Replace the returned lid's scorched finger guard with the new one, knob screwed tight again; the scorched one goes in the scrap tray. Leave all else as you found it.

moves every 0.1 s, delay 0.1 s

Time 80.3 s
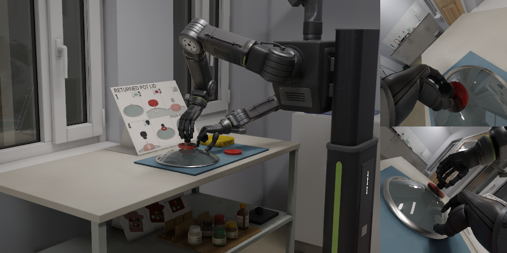C511 R514616763452585478423447464018t513518604i513561606m505536563r492534556l482533550e614567816 L499600744500600500558500581034t512484604i518437605m503437606r490443602l477441592e507507708

hold
Lt502490498i499506499m500503499
L500500499499501500500t499500500i500501500m500501500
L500500499499502500500t500501500i500499500m500499500r500499500l500499500
L500500499499506500500t500502500i500498500m500498500r500498500l500498500
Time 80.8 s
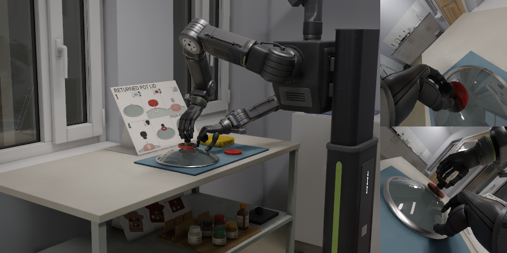C511 R514616763452585478423447464018t513518604i513561606m505536563r492534556l482533550e614567816 L499600744499600500558500582035t512484604i518437606m503436606r490443602l477441592e507507708

L500500499500517500500t501502500i500498500m500498500r500497500l500497500
L500500499500531500500t500502500i500497500m500497500r500496500l500496500
L500500499500549499500t500505500i500495500m500495500r500489500l501492500
L501500499500564499500t500504500m500496500r500490500l500490500e491487475
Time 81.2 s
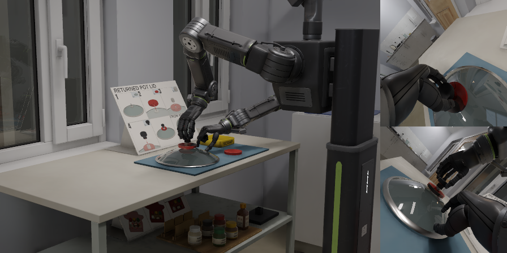C511 R514616763452585478423447464018t513518604i513561606m505536563r492534556l482533550e614567816 L498600744499600500569501572040t512487604i518434606m503434606r490440602l477439592e507506708

L502500499500575499500l500492500e481494459
L504500498500579499500e468511437
Rt501496501 L504499499500581499500m501500499r500499500e461530415
L504499499501582500500e464545402
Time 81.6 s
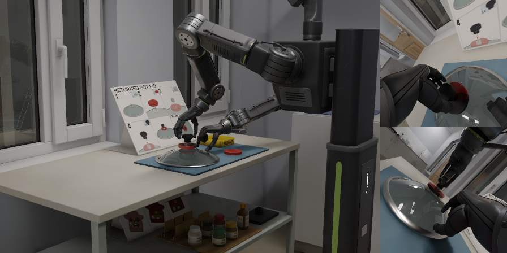C511 R514616763452585478423447464018t513518604i513561606m505536563r492534556l482533550e614567816 L499601745501600499600499508048t512491604i518430606m503430606r490431602l477429592e503503697

L502499498502582500500e474551397
L500499496502581501500e486547403
L498499495502577501500e496535425
L498499496502574501500e502507459
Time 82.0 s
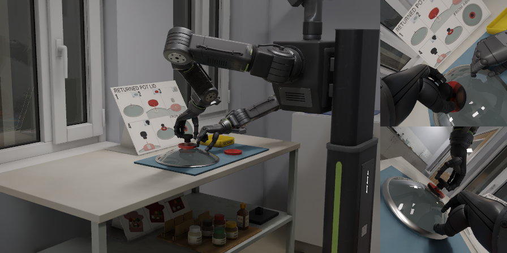C511 R514616763452585478423447464018t512518604i513561606m505536563r492534556l482533550e614567816 L500601745502600497570497429048t512491604i518430606m504430605r490430602l477428592e494516668

L499498498503564500500e504480490
L497497500504552500500e504471509
L495496502504541500500e501490505
L495497502503535500500e498517494
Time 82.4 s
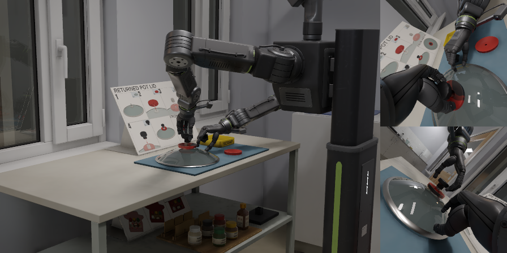C511 R514616763452585478423447464018t512518605i513561606m505536563r492534556l482533550e613567816 L501601743500600497504497400048t512491604i518430606m504430605r490430602l477428592e494515660

L497498501502533500500e496540487
L499499499501544499500
L499499498501558499500
L499499498501571498500
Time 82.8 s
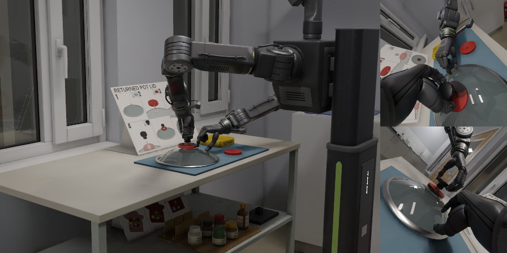C511 R514616763452585478423447464018t512518605i513561606m505536563r492534556l482533550e614567816 L499601744499600498466498406048t512491604i518430606m504430605r490430602l477428592e493522658

L501498499501578498500e497524549
L501498500501581497500e500513563
L501498501501582498500e504493574
Rt502497501e499503497 L501498501500574498500e511472578
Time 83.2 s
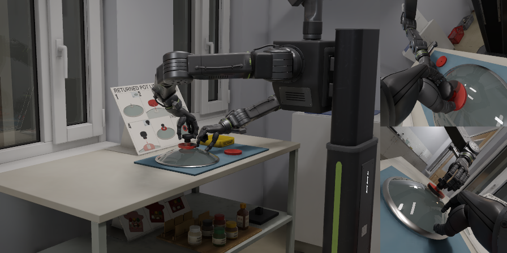C511 R514616763452585478423447464018t512518604i513561606m505536563r492534556l482533550e614567816 L499601743499600499410498456048t512491604i518430606m504430605r490430602l477428592e492532668

L500498501500563499500e518456578
Rt502497500 L498497500499543500500e519458561
Rt502497500
L496498498499511502500
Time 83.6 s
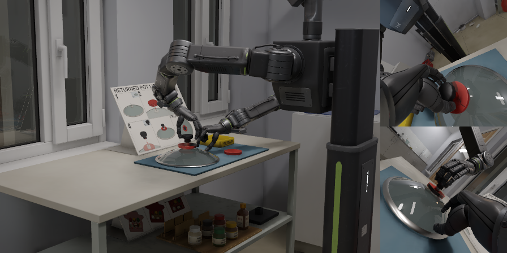C511 R514616763452585478423447464018t513518605i513561606m505536563r492534556l482533550e614567816 L500601744501600500403501526048t512491604i518430606m504430605r490430602l477428592e496523690

hold
hold
hold
Lt501498500m500501500r500501500
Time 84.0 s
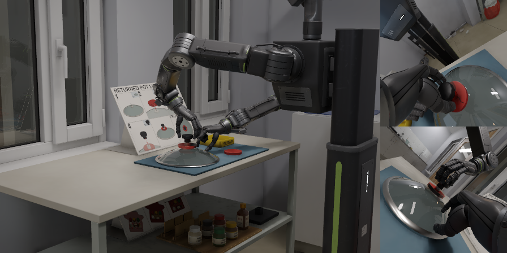C511 R514616763452585478423447464018t513518604i513561606m505536563r492534556l482533550e614567816 L499601743500600500406500535048t512491604i518430606m504430605r490430602l477428592e498519695

L500499499500499500500t501495500i500504499m500505500r500505500l500504500
L500499498t500495500
L499499498500498500500t500495500i500505500m500505500r500505500l500504500
L500500498500495500500t500496500i500505500m500505500r500505500l500504500
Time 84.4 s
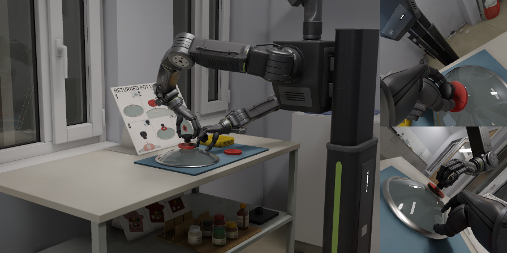C511 R514616763452585478423447464018t513518604i513561606m505536563r492534556l482533550e614567816 L499600743500600500406500534040t513487604i518434605m504434605r490434602l477432592e498519695

L500500499500490500500t500496500m499500500r500505500l500504500
L500500499500478500500t500496500i499500500r500505500l500504500e492510478
L500500499501465500500t501494500i499503500m500502500r500502500l500504500e487518462
L501500499501448500500t502487497i499507499m500504499e485522442
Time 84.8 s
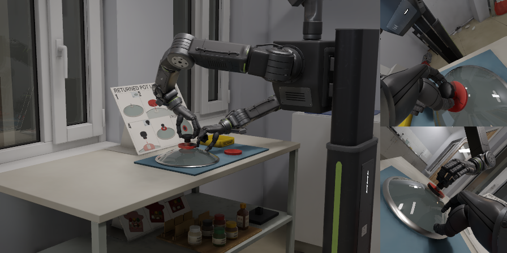C511 R514616763452585478423447464018t513518604i513561606m505536563r492534556l482533550e614567816 L499600743500600499402500521037t512484605i518435605m503434605r490440602l477437592e497519692

L501500499501435501500t502481495i500511498m500506499e487521431
L501500499500426500500e492517426
L501499500501422500500t502482496i500512498m500507499r500502500l500502500
Rt502497501 L501499500502422500500
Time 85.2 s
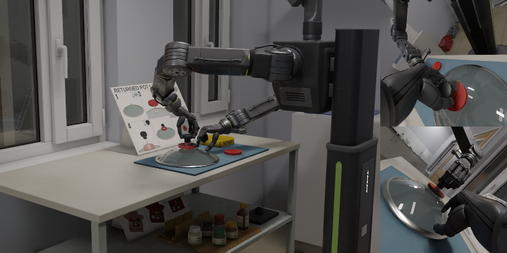C511 R514616763452585478423447464018t513518604i513561606m505536563r492534556l482533550e614567816 L499601743498600498410498456034t512482604i518436605m503435605r490440602l477439592e493525674

L501499501502424500500i499513498
Rt502497501 L501499501503436499500e505465485
L501499501503451499500
L501499501503464499500e507458516
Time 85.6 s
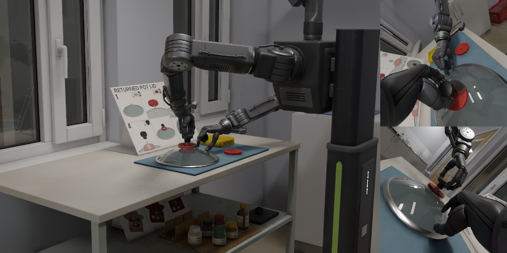C511 R514616763452585478423447464017t512519604i513561606m505536563r492534556l482533550e614567816 L499601743498600498467497406034t514482604i519436605m503436605r490442602l477441592e494519660

L501500500501472499500e505472513
L502500500501475499500t499481495m501505499
L502500500501475499500e497524482
L501500501500466500500e495548472
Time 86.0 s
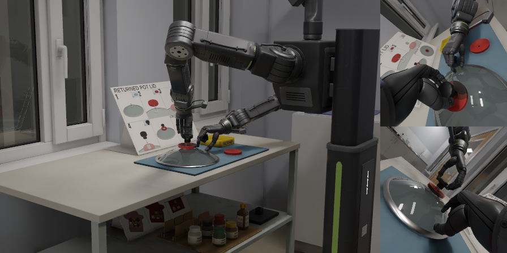C511 R514616763452585478423447464018t513518605i513561606m505536563r492534556l482533550e613567816 L500601744500600499498499400034t513483604i518437605m503436605r490442602l477441592e495510663

L499500501500450501500
L497499501500434502500
L496499501501424502500t506481495i499510498m500507498e495536523
L497499501502419502500e497517549
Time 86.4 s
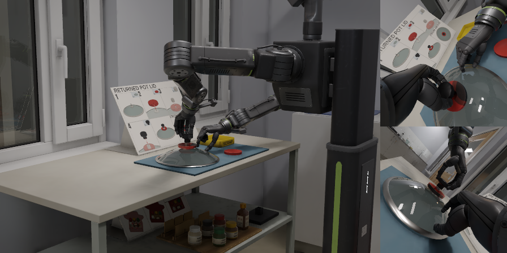C511 R514616763452585478423447464018t513518605i513561606m505536563r492534556l482533550e613567816 L500601744501600497548497412034t510483604i519437605m504435605r490442602l477441592e494524657

L499500501502419502500e500490572
L499500501500419502500e510457593
L498499500499419503500e524441604
L497499499498419503500e534441598
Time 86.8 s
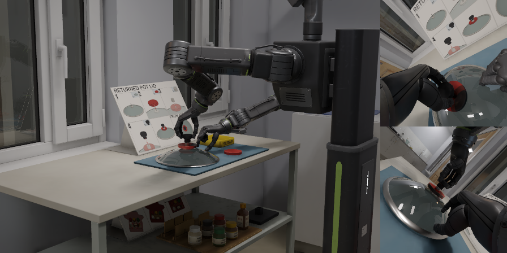C511 R514616763452585478423447464018t512518605i513561606m505536563r492534556l482533550e613567816 L500601744503600501598497479034t511483604i518436605m503435605r490442602l477441592e493524674

L497498498497418504500e540456587
L497498498498424503500e536473567
Rt502496501 L498498499498435502500e529485548
L499498499499453501500e520493531
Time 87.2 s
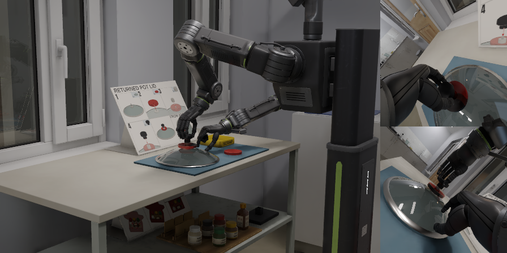C511 R514616763452585478423447464017t513519604i513561606m505536563r492534556l482533550e613567816 L499601744501600500581499558034t512484604i518437605m503436605r490442602l477441592e502509701

L499499499499472501500
Rt502495501 L500499499
Rt502495500
L500499499500498500500
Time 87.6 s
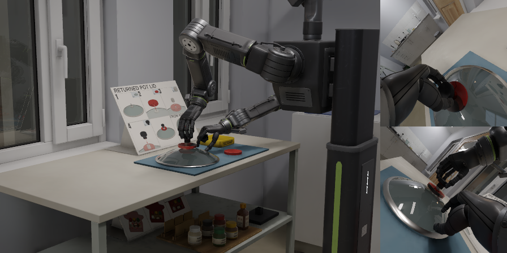C511 R514616763452585478423447464017t513519605i513561606m505536563r492534556l482533550e613567816 L499600744500600500559500581034t512483604i518437605m503436605r490442602l477441592e507507708

Lt504481496i499511498
hold
Lt502490498i499506499m500503499
Lt499500500i501500500m500501500
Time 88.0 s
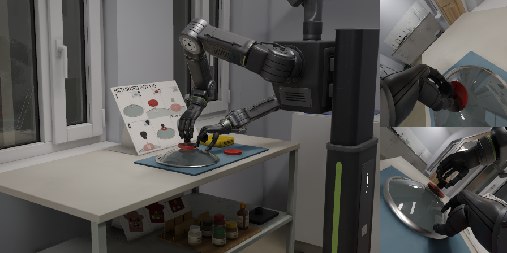C511 R514616763452585478423447464018t513518604i513561606m505536563r492534556l482533550e614567816 L499600744500600500558500582034t512483604i518436605m503436605r490442602l477441592e507507708

Rt501495501 L499499499500501500500t500501500i500499500m500499500r500499500l500499500
L500499499500503500500t500502500i500498500m500498500r500498500l500498500
L500500499500511500500t500502500i500498500m500497500r500497500l500497500
L500500499500524500500t500502500i500497500m500497500r500496500l500496500
L500500499500540500500t500505500i500496500m500496500r500491500l500492500
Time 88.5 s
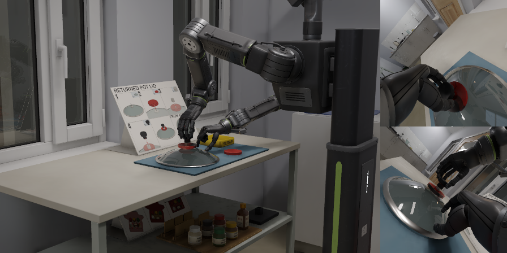C511 R514616763452585478423447464018t513518604i513561606m505536563r492534556l482533550e614567816 L499600744500600500563500578040t512486604i518434605m503433605r490440602l477438592e507507708

L501500499500558500500t501505500m501498500r500490500l500490500e493487480
L502500499500570500500r500493500e488488469
L503500499500577499500e475501449
L504500499500580499500e465520427
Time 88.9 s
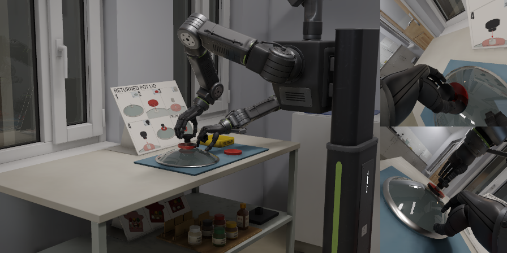C511 R514616763452585478423447464018t513518604i513561606m505536563r492534556l482533550e614567816 L498600744500600500596500529048t512491604i518431605m504430605r490430602l476428592e506503703

L504499499500581499500e461538407
L503499498501582500500e468548398
L501498497502582501500e480552398
L499498496502580501500e492545413
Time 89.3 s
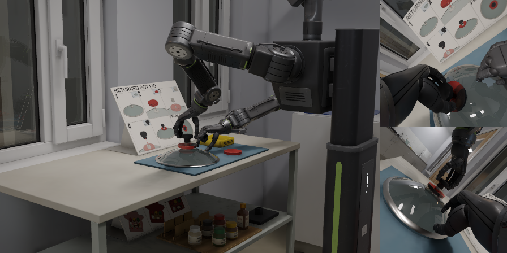C511 R514616763452585478423447464018t513518604i513561606m505536563r492534556l482533550e614567816 L500601745502600498584497446048t513491604i518431605m504430605r490430602l477428592e496510680

L498499495502576501500e499523438
L498499496503570500500
L498498499504558500500e504473501
L496497501504546500500e502482508
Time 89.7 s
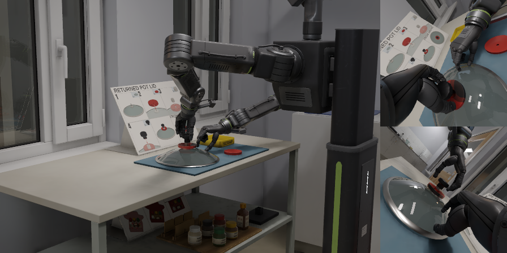C511 R514616763452585478423447464018t512518604i513561606m505536563r492534556l482533550e614567816 L501601743501600496518496402048t513491604i518431605m504430605r490430602l477428592e494519658

L495496503504538500500e499509498
L496497502503535500500e497533490
L498498500501541499500e496546492
L499499498501555499500
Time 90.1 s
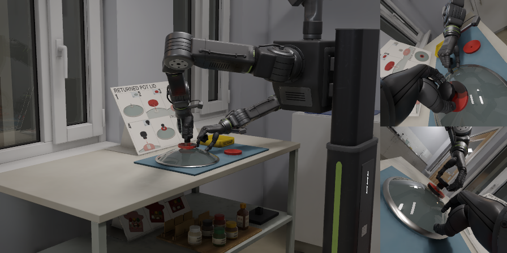C511 R514616763452585478423447464018t513518604i513561606m505536563r492534556l482533550e613567816 L499601744499600498476498403048t513491604i518431605m504430605r490430602l477428592e494518658

Rt502496501 L500499498501568499500
L501499499501577498500e497528544
L501498499501580497500e499516558
L501498500501578498500e502502565
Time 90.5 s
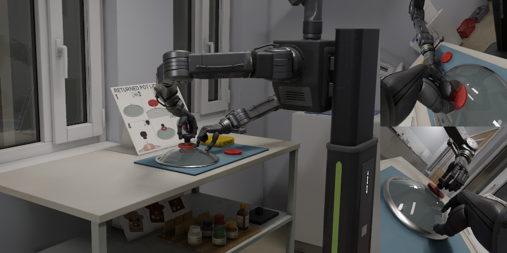C511 R514616763452585478423447464018t512518605i513561606m505536563r492534556l482533550e614567816 L499601743498600498419498441048t513491604i518431605m504430605r490430602l477428592e493531662

Re499504498 L501498501501573498500e507483572
L500498501500564499500e514462574
L499498500499551500500e519453569
L497497499499533501500
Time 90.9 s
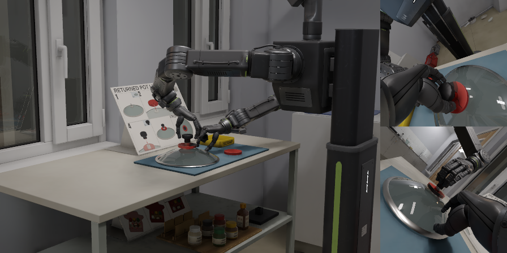C511 R514616763452585478423447464018t513518605i513561606m505536563r492534556l482533550e613567816 L500601743501600501401501514048t513491604i518431605m504430605r490430602l477428592e494528682

L496497498499518502500e511479530
Le506490514
hold
L499500499
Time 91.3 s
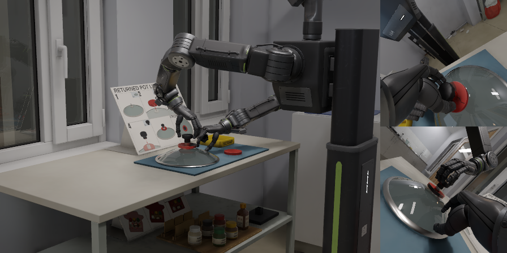C511 R514616763452585478423447464018t513518605i513561606m505536563r492534556l482533550e614567816 L499600743500600500406500535048t513491604i518431605m504430605r490430602l477428592e498519694

hold
Rt501495500
Lt500496500i500503500m500503500r500503500l500503500
Lt500494500i500505500m500505500r500505500l500504500
L500499499500499500500r500505500l500504500
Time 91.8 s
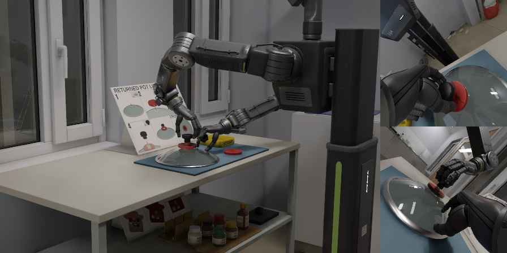C511 R514616763452585478423447464018t513518604i513561606m505536563r492534556l482533550e614567816 L498600743500600500406500535047t513491604i518431605m504431605r490431602l477428592e498519695

L501499500t500495500i500505500m500505500r500505500l500504500
L501499500500498500500t500496500i500505500m499500500r500505500l500504500
Rt501496501 L500500500500495500500t500496500i499500500r500505500l500504500
L500500500500489500500t500498500i499502500m500502500r500504500l500505500e496506491
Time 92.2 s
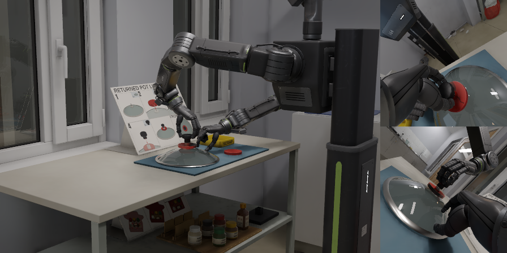C511 R514616763452585478423447464018t513518604i513561606m505536563r492534556l482533550e614567816 L499600743500600500406500534037t513485604i518436605m504435606r490437602l477434592e498519695

L501500499500477500500t501491498i499506499m500504499e491511478
L501500499500463500500t501491498i500507499e487517462
L501500499501447500500t501489498i500508499m500504499e485521443
L501500499501434500500t501488498e487524428
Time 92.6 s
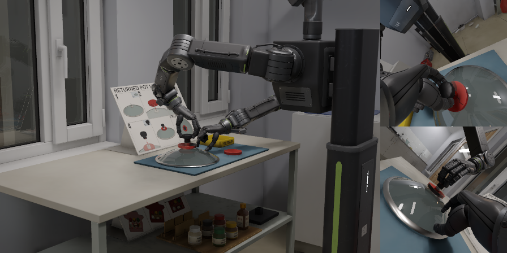C511 R514616763452585478423447464018t513518604i513561606m505536563r492534556l482533550e614567816 L499600743499600499401500515035t513484604i518436605m503435605r490441602l477439592e496521689

L501499499501425500500t501487498i499508499
L501499500501421500500t501485497i499509498m500504499
L501499500501422500500t502484496i499510498m500505499e502490444
L501500501502425500500t502484496i499512498
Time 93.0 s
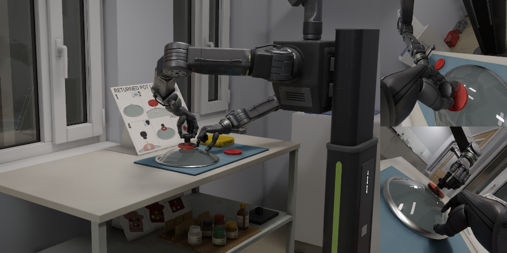C511 R514616763452585478423447464018t512518604i513561606m505536563r492534556l482533550e614567816 L499600743498600498417498445035t512483604i518436605m503435605r490441602l477439592e492525668

Rt502496501 L501499502503438499500
L501499502503453499500t500485497
L501499501503466499500e507458517
L502500500501472499500t499483496e505473512
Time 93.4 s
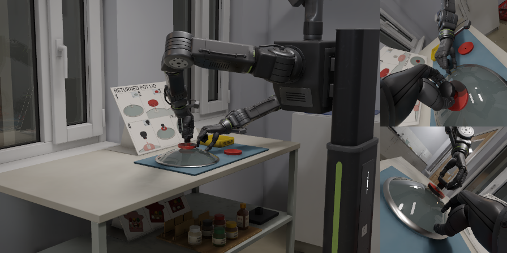C511 R514616763452585478423447464018t512518605i513561606m505536563r492534556l482533550e613567816 L499600744499600498473498404034t514483604i518436605m503436605r490441602l477439592e494516660

L502500500501475500500
L501500500501475500500
Rt502496500 L501500501500465501500e495546475
L499500501500448501500
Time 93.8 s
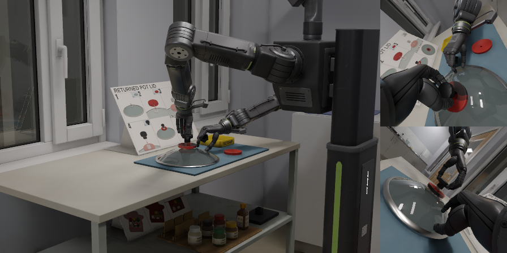C511 R514616763452585478423447464018t513518605i513561606m505536563r492534556l482533550e613567816 L500600744501600499502499400034t511484604i518437605m503436605r490441602l477439592e495512661

Rt502496500 L497499501500432502500
L496499501501423502500t506482496i500509498e495533527
L497499501502419503500e496513551
L498499501502419502500e501488573
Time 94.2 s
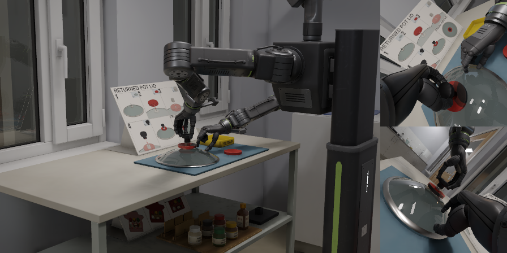C511 R514616763452585478423447464018t513518604i513561606m505536563r492534556l482533550e613567816 L500600744502600498559497419034t511483604i518437605m503436605r490441602l477439592e493526659

L499500501501419503500e512459594
L498499500499419503500e525444601
L497499499498419503500e535444596
Rt503497501 L497498498497418503500e539459583
